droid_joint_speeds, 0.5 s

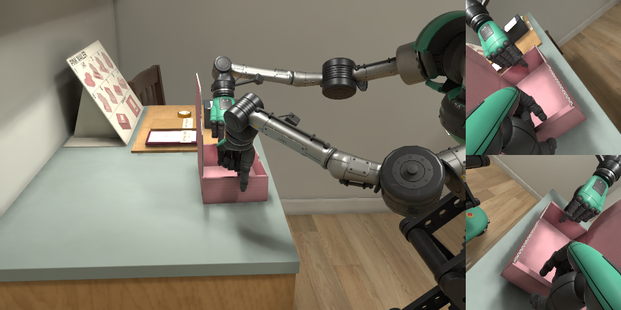R joints 68 35 -40 50 89 -98 -87, 577 -280 903, -1 0 -100, -9 100 0, 16, tips 15 25 124, 15 69 125, 7 43 71, -10 41 65, -22 39 59. L joints 65 8 -50 66 71 -77 -44, 559 -61 903, 1 0 -100, -9 100 0, 16, tips 15 -25 124, 15 -69 125, 7 -44 71, -10 -40 65, -21 -39 59. Torso joints 253. Base. Camera 609 906 1347, -3 -93 -36, -100 3 1

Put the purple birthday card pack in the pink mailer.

[-0.11, 0.35, 0.15, 0.71, 0.24, -0.12, 0.51, 0.84, 0.000, 0.000, 0.000, 0.000, 0.000, 0.000, 0.000, 0.000, 0.005, -0.001, -0.001, 0.002, 0.000, 0.000, 0.000, -0.02, 0.34, 0.09, 0.76, 0.03, -0.23, 0.60, 0.83, 0.000, 0.000, 0.000, 0.000, 0.000, 0.000, 0.000, 0.000, 0.005, 0.000, 0.000, 0.000, 0.000, 0.000, 0.000, 0.000, 0.000, 0.000, 0.000]
